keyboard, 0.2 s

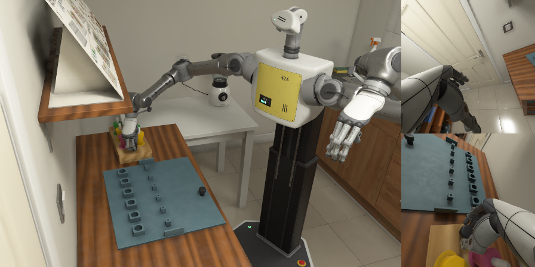R -319 951 1548, 5 97 24, -21 25 -95, 35, tips 14 25 134, 26 76 136, 6 76 135, -11 46 60. L 385 474 786, 0 100 0, 73 0 68, 104, tips 9 10 133, 25 -112 135, 7 -113 135, -11 -113 131. Base. Camera 1901, 1 49 87, 100 -2 0

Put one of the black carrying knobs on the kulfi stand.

R> q24 z2 index 0 1 0 ring 0 -1 2
